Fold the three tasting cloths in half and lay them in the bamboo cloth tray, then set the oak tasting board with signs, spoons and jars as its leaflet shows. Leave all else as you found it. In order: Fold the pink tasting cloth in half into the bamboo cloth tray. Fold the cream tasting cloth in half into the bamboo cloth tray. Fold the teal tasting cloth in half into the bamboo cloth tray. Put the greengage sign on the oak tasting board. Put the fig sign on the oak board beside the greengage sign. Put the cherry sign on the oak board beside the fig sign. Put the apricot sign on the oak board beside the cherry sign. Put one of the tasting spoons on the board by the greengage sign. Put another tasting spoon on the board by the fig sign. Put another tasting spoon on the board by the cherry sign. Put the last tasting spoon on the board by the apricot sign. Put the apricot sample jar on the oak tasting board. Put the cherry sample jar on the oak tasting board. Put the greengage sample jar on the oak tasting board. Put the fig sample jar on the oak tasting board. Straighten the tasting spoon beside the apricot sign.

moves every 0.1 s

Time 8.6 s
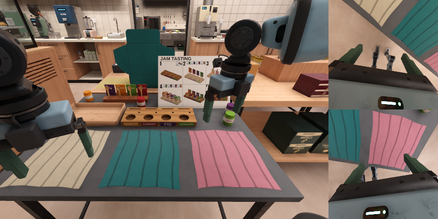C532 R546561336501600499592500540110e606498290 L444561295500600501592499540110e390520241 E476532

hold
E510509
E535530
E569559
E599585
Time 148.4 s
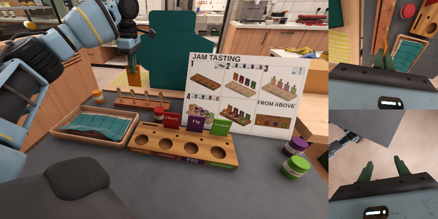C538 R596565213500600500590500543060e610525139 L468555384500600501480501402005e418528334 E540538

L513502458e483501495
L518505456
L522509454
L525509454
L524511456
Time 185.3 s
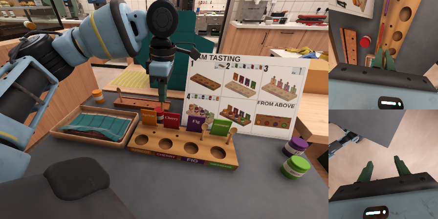C538 R596565213500600500590500543060e610525139 L500560340500600500479500402008e425527336 E540538

L528508480
L526511485500500500500
L523515489
L516520493e513504502
L510523496e506504501
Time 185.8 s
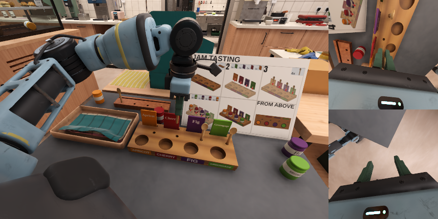C538 R596566213500600500590500543060e610526139 L512569333500600500480500402008e436529338 E540538

L504526498
L501527499
L500521500
L499517500
L500512500
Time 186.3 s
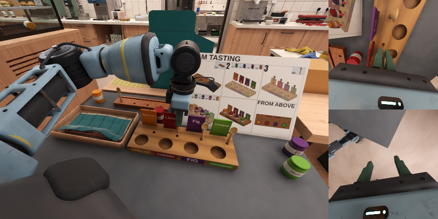C538 R596565213500600500590500543060e610525139 L512580333500600500480500402008e436532338 E540538

L500509500
hold
hold
L500500500
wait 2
L500502500
L500504500
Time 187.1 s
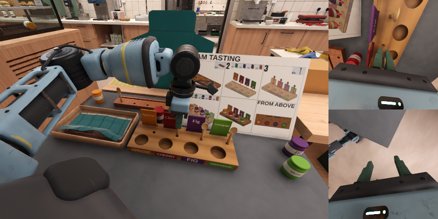C538 R596565213500600500590500543060e610525139 L513582333500600500480500402008e436534338 E540538

L499506500
L499507500
hold
L501501500
hold
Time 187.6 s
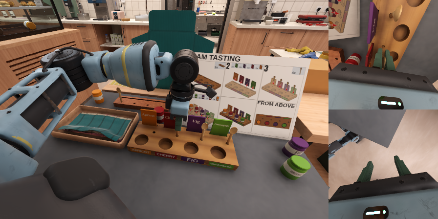C538 R596565213500600500590500543060e610525139 L512584333500600500480500402008e436535338 E540538

hold
L500503500
L500505500
L500507500
L500507500
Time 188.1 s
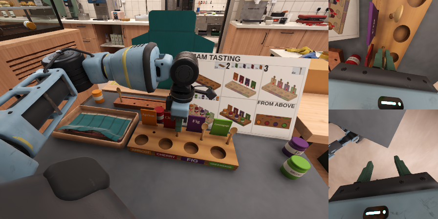C538 R596565213500600500590500543060e610525139 L513586333500600500480500402008e436536338 E540538

L499507500
L499506500
hold
hold
hold
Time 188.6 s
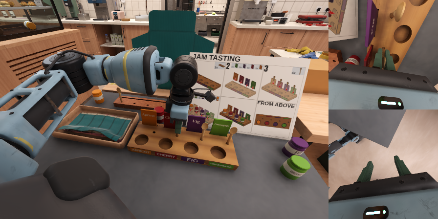C538 R596565213500600500590500543060e610525139 L512588333500600500480500402008e436536339 E540538

hold
L500501500500500500511
hold
L500500500
L500497500
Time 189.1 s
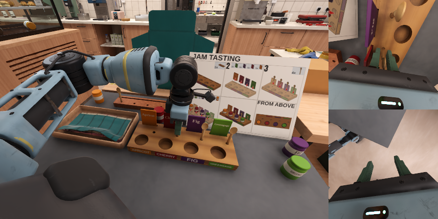C538 R596565213500600500590500543060e610525139 L512588333500600500480500402019e436537338 E540538

L501488500
L501479500
L500474500e501486499
L500473500e501485498
L500473500
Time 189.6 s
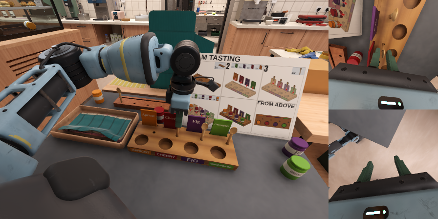C538 R596565213500600500590500543060e610525139 L512577333500600500480500402019e436532338 E540538

L500476500
L500485500
L500495500
hold
hold
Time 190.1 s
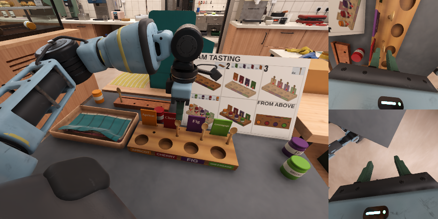C538 R596565213500600500590500543060e610525139 L512570333500600500480500402019e437529338 E540538

hold
hold
hold
hold
hold
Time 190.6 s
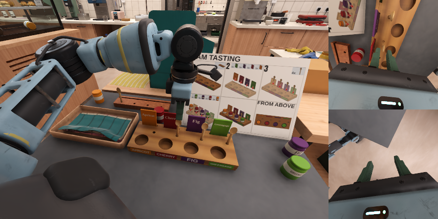C538 R596565213500600500590500543060e610525139 L512570333500600500480500402019e437529338 E540538

hold
L487500510
L473499521
L467499525
L468499525e472503496
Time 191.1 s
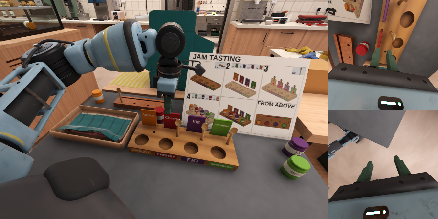C538 R596565213500600500590500543060e610525139 L502570341500600500480500402019e428531337 E540538

L469499525e473502495
L468498524e474503494
L468499524e474502493
L468499525
L469498525
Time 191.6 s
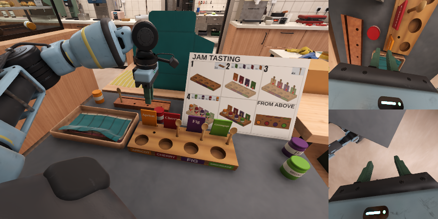C538 R596566213500600500590500543060e610525139 L485570355500600500480500402019e414532334 E540538

L469501525
L470501526
L470502527500500500503
L471503527
L471504527
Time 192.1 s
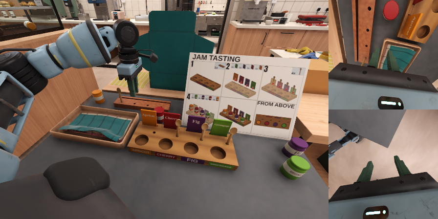C538 R596566213500600500590500543060e610525139 L468571369500600500479500402022e405535331 E540538

L471504527
L471504528
L471504528e496499497
L472504528500500501503e498498498
L472503528e500498499
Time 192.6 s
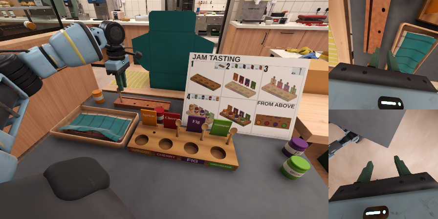C538 R596566213500600500590500543060e610525139 L453573384500600500479500402022e402536329 E540538

L473504525
L483502516
hold
hold
hold
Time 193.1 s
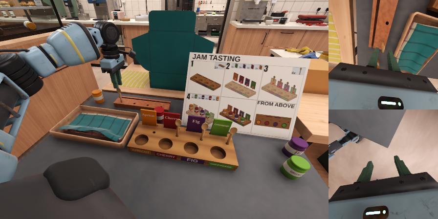C538 R596565213500600500590500543060e610525139 L447574390500600500479500402025e402536329 E540538

hold
hold
L501511501
L501521501
L500523501
L500518500
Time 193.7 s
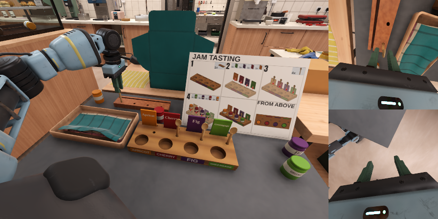C538 R596565213500600500590500543060e610525139 L447580390499600500480500402025e402538329 E540538

L500515499
L500515500
L500516500
L500514500
L500508500
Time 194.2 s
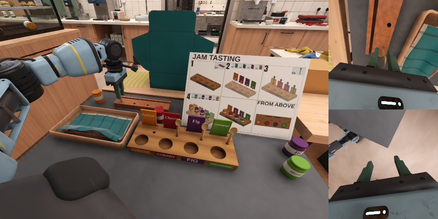C538 R596565213500600500590500543060e610525139 L447589390499600500480500402025e401540329 E540538

L500503500
hold
L500500500500500499494
hold
L500500500500500500494
